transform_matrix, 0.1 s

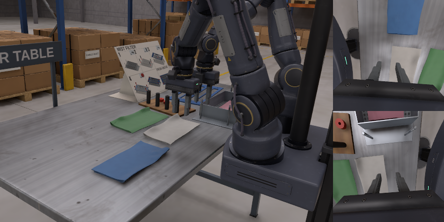R 356 -68 129, -1 0 -100, -100 0 1, 38. L 355 100 129, 0 0 -100, 100 1 0, 38. Base. Camera -160 1017 491, 50 -80 -33, -84 -54 5
right matrix: 0.001 -1.000 -0.006 0.356 -1.000 -0.001 -0.004 -0.068 0.004 0.006 -1.000 0.129; gripper: 0.038
left matrix: -0.008 1.000 -0.003 0.355 1.000 0.008 0.001 0.100 0.001 -0.003 -1.000 0.129; gripper: 0.038
base: 0.000 0.000 0.000

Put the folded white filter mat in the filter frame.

right matrix: 0.001 -1.000 -0.010 0.366 -1.000 -0.001 -0.004 -0.069 0.004 0.010 -1.000 0.125
left matrix: -0.008 1.000 -0.008 0.365 1.000 0.008 0.001 0.100 0.001 -0.008 -1.000 0.125
